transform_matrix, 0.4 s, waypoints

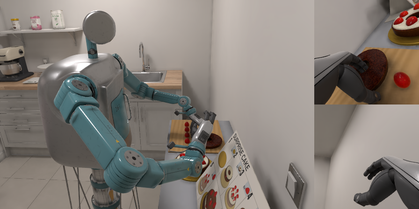R 461 -40 290, -2 100 -3, 64 3 77, 52, tips 15 14 124, 21 80 125, 4 80 125. L 480 291 25, -1 -16 -99, -87 50 -7, 64, tips 15 -7 124, 21 -86 125, 4 -86 125. Base. Camera 381 -948 716, -10 93 -37, 100 9 -4
right matrix: -0.768 0.640 -0.017 0.461 0.005 0.032 0.999 -0.040 0.640 0.768 -0.027 0.290; gripper: 0.052; thumb: 0.015 0.014 0.124; index: 0.021 0.080 0.125; middle: 0.004 0.080 0.125
left matrix: -0.502 -0.865 -0.007 0.480 -0.854 0.496 -0.158 0.291 0.140 -0.074 -0.987 0.025; gripper: 0.064; thumb: 0.015 -0.007 0.124; index: 0.021 -0.086 0.125; middle: 0.004 -0.086 0.125
base: 0.000 0.000 0.000

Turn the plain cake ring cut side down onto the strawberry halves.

right matrix: -0.768 0.640 -0.017 0.461 0.004 0.032 0.999 -0.040 0.640 0.768 -0.027 0.290; thumb: 0.016 0.013 0.124; index: 0.021 0.081 0.125; middle: 0.004 0.081 0.125
left matrix: -0.502 -0.865 -0.005 0.480 -0.854 0.496 -0.159 0.291 0.140 -0.075 -0.987 0.025; gripper: 0.050; thumb: 0.015 -0.014 0.124; index: 0.021 -0.078 0.125; middle: 0.005 -0.084 0.125
